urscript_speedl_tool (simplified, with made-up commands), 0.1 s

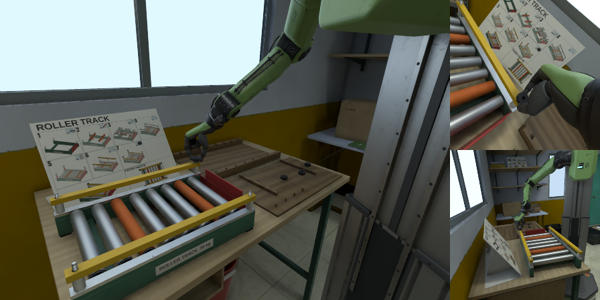R -93 314 783, -2 100 0, -94 -2 33, 13, tips 15 27 124, 15 64 125, 7 45 62, -10 43 56. Base. Camera 445, 1 34 94, 100 -4 0

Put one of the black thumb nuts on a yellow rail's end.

speedl(in_tool([0.000, 0.000, 0.000, 0.00, 0.00, 0.00]), a=5)
rq_move(212)
set_thumb([-0.003, -0.054, 0.006])
set_index([-0.005, 0.052, 0.012])
set_middle([0.000, 0.000, 0.000])
set_ring([0.000, 0.000, 0.000])
set_base([0.000, 0.000, 0.00])
